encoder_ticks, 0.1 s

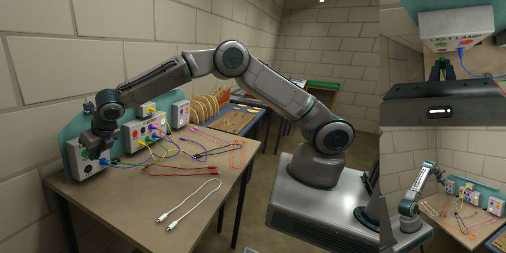R joints -23 53 17 65 -44 45 61, 724 332 134, 49 -4 -87, -6 -100 0, 12. Torso joints 556. Base. Camera 173 723 492, 42 -83 -37, -88 -46 4
1789,2656,2239,2791,1551,2561,2738,12,556,0,0,2048

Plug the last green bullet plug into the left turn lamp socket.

1799,2685,2253,2732,1565,2585,2695,0,556,0,0,2048
